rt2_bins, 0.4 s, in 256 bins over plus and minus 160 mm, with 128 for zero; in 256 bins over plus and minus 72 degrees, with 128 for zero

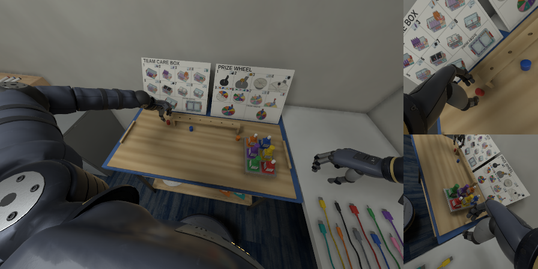R 430 -280 193, 0 0 -100, 58 82 0, 32, tips 15 23 125, 24 71 126, 7 70 125, -10 41 66, -22 39 59. L 548 432 71, 0 0 -100, -100 -6 0, 35, tips 15 -22 124, 24 -72 125, 7 -72 125, -10 -40 66, -21 -39 60. Base. Head 23 53. Camera 118 29 624, 56 24 -79, 39 -92 0

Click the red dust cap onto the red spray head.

0 128 128 128 128 128 128 170 128 128 128 128 128 128 128 128 128 128 128 128 128 128 128 128 128 103 129 128 128 166 128 126 128 128 129 128 128 130 128 128 128 128 128 128 128 128 128 128 128 128
